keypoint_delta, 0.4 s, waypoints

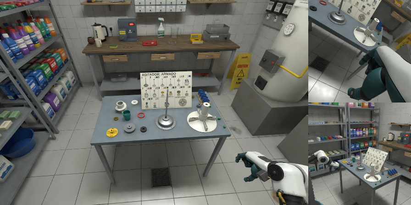R 372 625 297, -17 98 6, -7 -7 99, 41, tips 15 8 124, 15 85 125, 6 44 74, -10 40 66, -21 39 60. Base. Head 18 40. Camera 847, 0 65 76, 100 0 0

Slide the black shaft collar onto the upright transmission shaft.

R500500500500499504500500495t500501500i500499500m500500500r500499500l500500500 B571534630
